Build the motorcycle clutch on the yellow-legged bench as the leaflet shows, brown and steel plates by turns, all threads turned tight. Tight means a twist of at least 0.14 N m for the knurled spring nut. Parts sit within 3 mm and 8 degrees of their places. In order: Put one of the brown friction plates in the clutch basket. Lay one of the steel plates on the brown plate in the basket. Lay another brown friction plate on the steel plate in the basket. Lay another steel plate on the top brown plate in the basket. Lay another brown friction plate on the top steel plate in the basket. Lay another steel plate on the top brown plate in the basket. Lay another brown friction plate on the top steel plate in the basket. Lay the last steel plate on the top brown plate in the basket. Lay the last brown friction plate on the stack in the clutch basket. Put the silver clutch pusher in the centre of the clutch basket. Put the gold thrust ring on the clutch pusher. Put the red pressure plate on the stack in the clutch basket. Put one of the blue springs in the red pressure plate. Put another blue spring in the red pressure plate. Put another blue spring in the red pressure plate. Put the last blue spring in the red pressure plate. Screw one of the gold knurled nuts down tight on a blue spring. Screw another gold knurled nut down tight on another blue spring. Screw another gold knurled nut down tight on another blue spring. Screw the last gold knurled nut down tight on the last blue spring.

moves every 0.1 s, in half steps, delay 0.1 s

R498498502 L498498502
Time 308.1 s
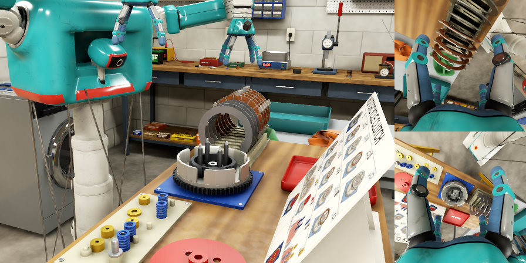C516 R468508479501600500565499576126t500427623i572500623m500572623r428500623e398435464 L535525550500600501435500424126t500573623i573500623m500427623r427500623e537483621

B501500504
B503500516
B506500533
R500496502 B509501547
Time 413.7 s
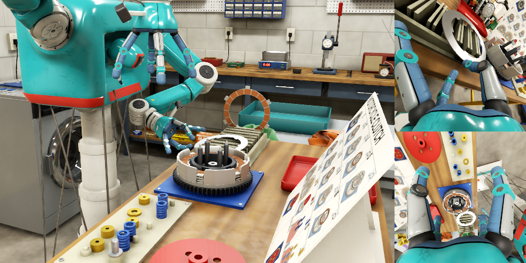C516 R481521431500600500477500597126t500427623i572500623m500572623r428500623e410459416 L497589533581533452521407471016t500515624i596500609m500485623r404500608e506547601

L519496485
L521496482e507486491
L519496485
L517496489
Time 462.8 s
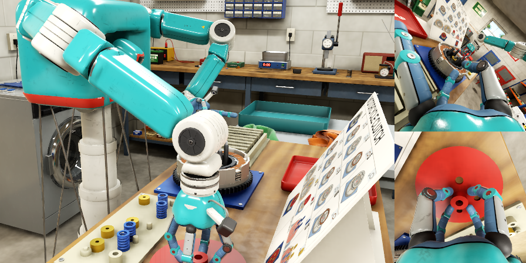C516 R503592385500600500405500533036t500476623i525500623m500525623r475500623e445506416 L508565517527500404500400500012t500513623i596500609m500487623r407500611e523509604

Rt500505500i495500500m500495500r505500500
Rt500501500i495500500m500495500r505500500
Ri495500500m500495500r499500500
Rt500503499i499500499m500498499r503500499
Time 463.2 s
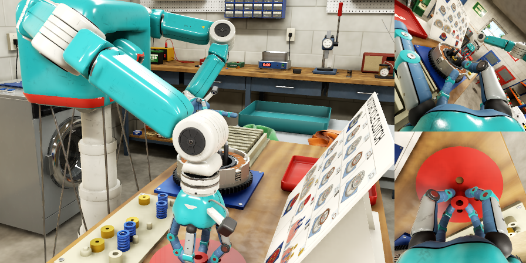C516 R503592385500600500405500533029t500477624i520500624m500520624r477500624e445506416 L508565517527500404500400500012t500513623i596500609m500487623r407500611e523509604

Rt500515494i484500492m500483492r518500492
Rt500523488i473500483m500472482r531500482
R498492500t500523487i472500482m500471481r531500481e506490502
R500472500i474500483m500473482e500474500
R500446502t500523486i473500483m500472482r532500479e491462493
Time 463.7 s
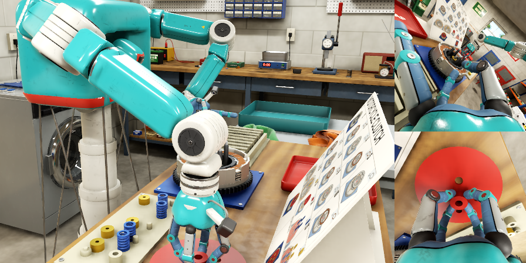C516 R503591385500600500405500532024t500480623i517500622m500517622r478500623e445503416 L508565517527500404500400500012t500513623i596500609m500487623r407500611e523509604

R498416502t500526483i471500480m500470479r536500475e479448486
R498392502t500529482i468500477m499467476r538500472
R501386516t500530480i467499475m499466474r540499470
R503396536i467499475m499466474r540499469
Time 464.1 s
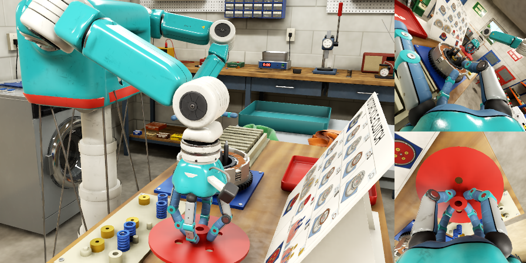C516 R503573386500600500405500533024t500480623i516500621m500517622r478500623e440491414 L508565517527500404500400500012t500513623i596500609m500487623r407500611e523509604

R505426566500502500500m499466474r540499469
R509456592t500529481i468499476m499467475r540499469
R510478606i468499476m499467475r540499469
R510486610500502500500i468499476m499467475r540499469
